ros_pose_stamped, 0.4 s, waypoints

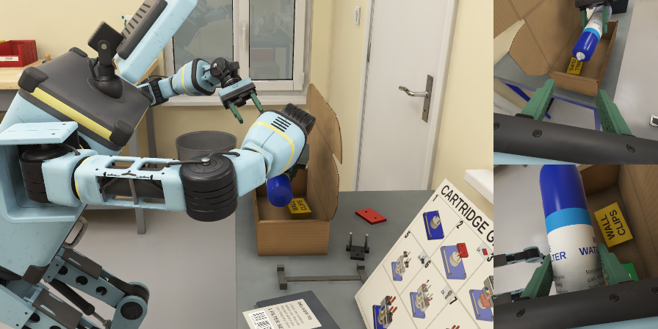R 558 -2 139, -13 54 -83, 98 -3 -18, 59. L 501 282 225, 39 -78 -50, -91 -23 -35, 59. Base. Camera 442 -1139 616, 3 93 -36, 100 -4 0
right_pose: {position: {x: 0.5575, y: -0.0015, z: 0.1386}, orientation: {x: -0.704, y: -0.648, z: -0.141, w: 0.255}}
right_gripper: {position: 0.0587}
left_pose: {position: {x: 0.5014, y: 0.2817, z: 0.2245}, orientation: {x: 0.625, y: -0.599, z: 0.471, w: 0.169}}
left_gripper: {position: 0.0593}
base: {forward: 0.0000, left: 0.0000, turn_left: 0.000}

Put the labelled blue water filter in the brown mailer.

right_pose: {position: {x: 0.5577, y: 0.0025, z: 0.1386}, orientation: {x: -0.694, y: -0.657, z: -0.140, w: 0.260}}
right_gripper: {position: 0.0488}
left_pose: {position: {x: 0.5014, y: 0.2822, z: 0.2254}, orientation: {x: 0.627, y: -0.602, z: 0.465, w: 0.168}}
left_gripper: {position: 0.0586}
base: {forward: 0.0001, left: -0.0002, turn_left: 0.000}
